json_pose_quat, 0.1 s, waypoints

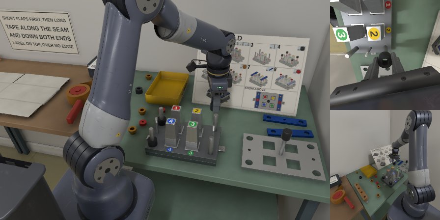R 430 -242 147, -1 0 -100, 97 26 -1, 32. Base. Camera -297 -297 681, 76 24 -61, 27 -96 -5
{"arm": {"position": [0.430, -0.242, 0.147], "rotation": [0.003, -0.610, -0.792, 0.001], "gripper": 0.032}, "base": [0.000, 0.000, 0.000]}

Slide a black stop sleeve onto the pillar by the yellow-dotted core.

{"arm": {"position": [0.431, -0.248, 0.138], "rotation": [-0.001, -0.610, -0.793, 0.004], "gripper": 0.000}, "base": [0.000, 0.000, 0.001]}
